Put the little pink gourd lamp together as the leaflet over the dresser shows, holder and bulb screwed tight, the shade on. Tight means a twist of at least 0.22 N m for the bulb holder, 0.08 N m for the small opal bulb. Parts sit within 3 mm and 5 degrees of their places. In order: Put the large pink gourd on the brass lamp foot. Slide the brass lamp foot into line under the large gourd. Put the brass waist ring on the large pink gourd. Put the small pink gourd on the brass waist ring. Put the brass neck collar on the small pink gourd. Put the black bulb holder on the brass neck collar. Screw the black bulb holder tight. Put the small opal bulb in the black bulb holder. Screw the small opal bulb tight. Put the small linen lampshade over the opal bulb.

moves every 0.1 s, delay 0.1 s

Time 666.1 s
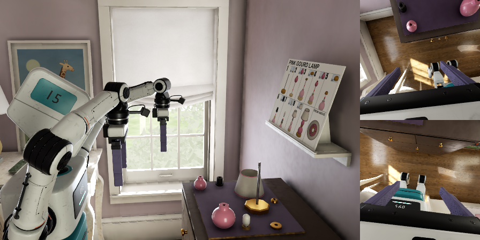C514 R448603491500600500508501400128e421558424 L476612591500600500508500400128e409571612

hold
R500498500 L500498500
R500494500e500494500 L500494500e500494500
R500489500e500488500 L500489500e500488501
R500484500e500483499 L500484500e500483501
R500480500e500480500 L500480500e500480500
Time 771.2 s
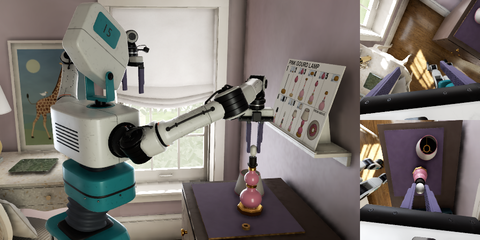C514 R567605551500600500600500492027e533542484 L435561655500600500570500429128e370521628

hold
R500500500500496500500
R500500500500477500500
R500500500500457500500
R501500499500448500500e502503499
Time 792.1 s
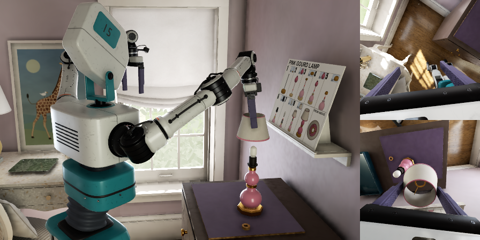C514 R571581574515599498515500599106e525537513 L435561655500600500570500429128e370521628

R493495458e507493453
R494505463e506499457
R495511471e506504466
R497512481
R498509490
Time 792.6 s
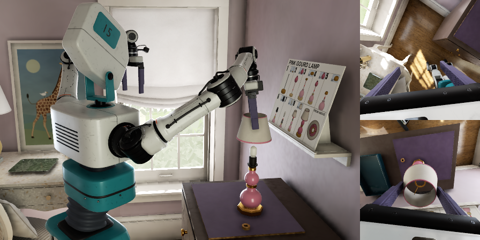C514 R567579554515599498515500599106e528534489 L435561654500600500570500428128e370521628

R499504496
hold
hold
hold
R500508500
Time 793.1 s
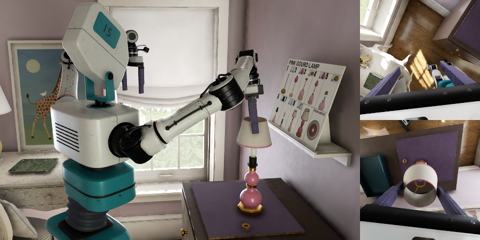C514 R567581551514599498515500599106e529536486 L435561655500600500570500429128e370521628

R500517500
R500525499
R500529499
R500526500
R500520500
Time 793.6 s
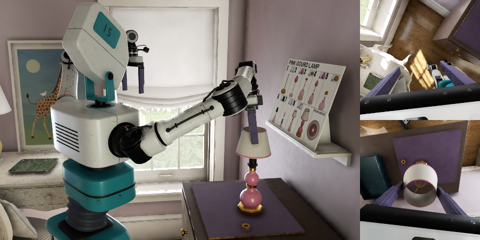C514 R567593551514599498515500599106e531539483 L435561654500600500570500429128e370521628

R500515500
R500512500
R500514500
R500519500
R500519500
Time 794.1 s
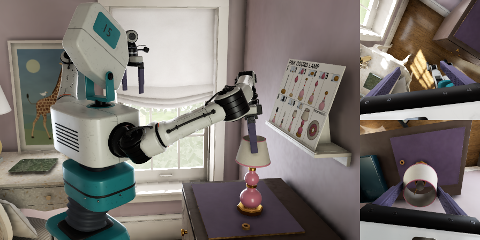C514 R567600551514599498515500599106e533543482 L435561655500600500570500429128e370521628

R500514500
R500508500
hold
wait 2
R500500500500500500522
hold
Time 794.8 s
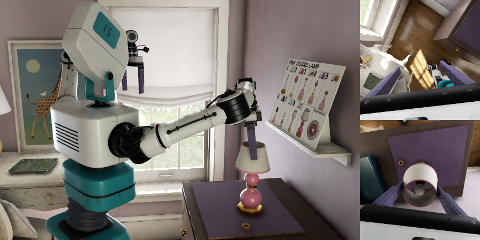C514 R567607551514599498515500599106e534545481 L435561655500600500570500429128e370521628

hold
hold
hold
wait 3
R500492500e498494501
R500483500e496491502
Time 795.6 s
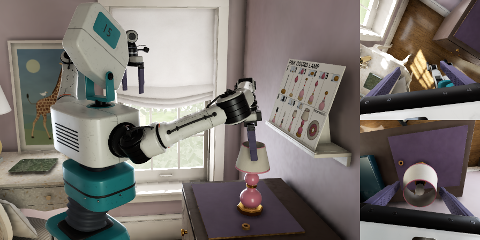C514 R567607551514599498515500599128e534545481 L435561655500600500570500429128e370521628

R500475500e495490503
R499471500
R495471500
R489474498
R480474495
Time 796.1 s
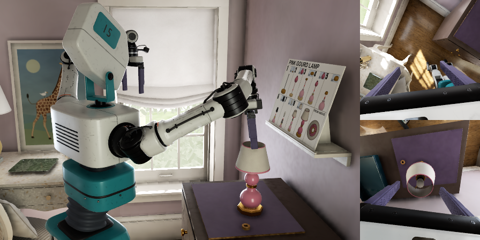C514 R566594551514599498515500599128e531540482 L435561655500600500570500429128e370521628

R473474494
R472479494
R475485495
R481493496
R488500497
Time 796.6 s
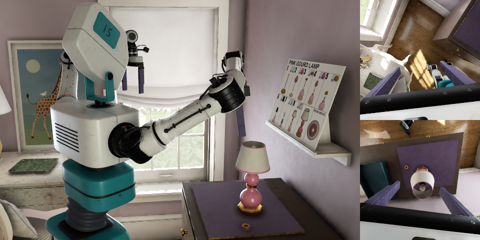C514 R553582548515599498515500599128e528535479 L435561655500600500570500429128e370521628

R494502498
hold
hold
hold
hold
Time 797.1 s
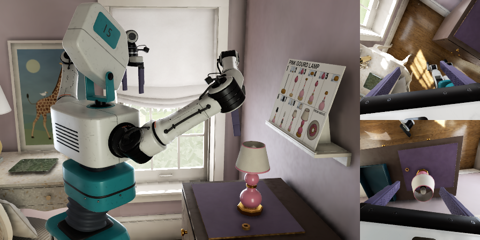C514 R549582547514599498515500599128e528535477 L435561655500600500570500429128e370521628

hold
hold
hold
hold
hold
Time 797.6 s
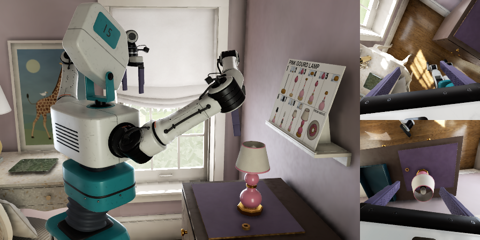C514 R549582547514599498515500599128e528535478 L435561655500600500570500429128e370521628

done
